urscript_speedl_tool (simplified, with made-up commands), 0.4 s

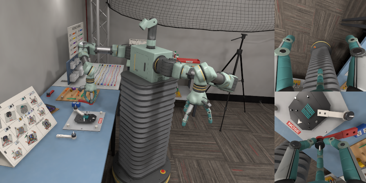R -301 692 1329, 0 100 0, -35 0 94, 22, tips 0 -20 146, 16 9 146, -17 9 146. L 311 506 853, 0 100 0, -71 0 -71, 142, tips 0 82 147, 71 -41 147, -71 -41 147. Base. Camera 810, 3 41 91, 100 -6 0

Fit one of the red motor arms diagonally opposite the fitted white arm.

right: speedl(in_tool([0.000, 0.000, 0.000, 0.00, 0.00, 0.00]), a=5)
right: rq_move(243)
right: set_thumb([0.000, 0.000, 0.000])
right: set_index([0.000, 0.000, 0.000])
right: set_middle([0.000, 0.000, 0.000])
left: speedl(in_tool([0.000, 0.000, 0.000, 0.00, 0.00, 0.00]), a=5)
left: rq_move(0)
left: set_thumb([0.000, 0.000, 0.000])
left: set_index([0.000, 0.000, 0.000])
left: set_middle([0.000, 0.000, 0.000])
set_base([-0.063, -0.084, 0.613])
